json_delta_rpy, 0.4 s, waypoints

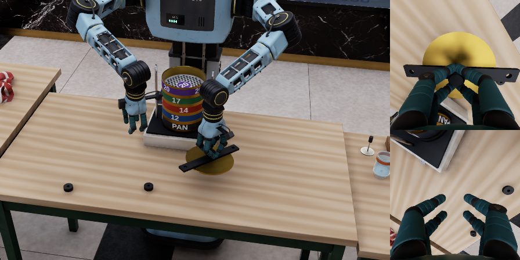R 485 -105 159, -19 -12 -97, 82 53 -23, 31, tips 18 -24 131, 19 24 130, -19 24 131, -19 -24 131. L 541 163 128, -1 1 -100, 74 -67 -1, 0, tips 19 5 129, 19 -4 131, -19 -3 131, -19 6 132. Base. Camera 1833 307 1145, -80 -12 -58, -17 98 3

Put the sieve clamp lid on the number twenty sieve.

{"right": {"position": {"x": 52.0, "y": -39.2, "z": 1.0}, "rotation": {"roll": 1.8, "pitch": -2.9, "yaw": 23.5}, "thumb": {"thumb_x": 0.0, "thumb_y": -0.3, "thumb_z": 0.3}, "index": {"index_x": 0.0, "index_y": 0.4, "index_z": 0.2}, "middle": {"middle_x": 0.0, "middle_y": 1.1, "middle_z": -0.4}, "ring": {"ring_x": 0.0, "ring_y": -0.5, "ring_z": 0.1}}, "left": {"position": {"x": -53.4, "y": -26.9, "z": 141.7}, "rotation": {"roll": 1.5, "pitch": 1.5, "yaw": -18.2}, "thumb": {"thumb_x": -1.1, "thumb_y": -25.6, "thumb_z": -17.4}, "index": {"index_x": 0.0, "index_y": 40.0, "index_z": -35.6}, "middle": {"middle_x": 0.0, "middle_y": 39.6, "middle_z": -35.6}, "ring": {"ring_x": 0.0, "ring_y": -42.3, "ring_z": -36.8}}, "base": {"forward": 0.0, "left": 0.2, "turn_left": 0.0}}
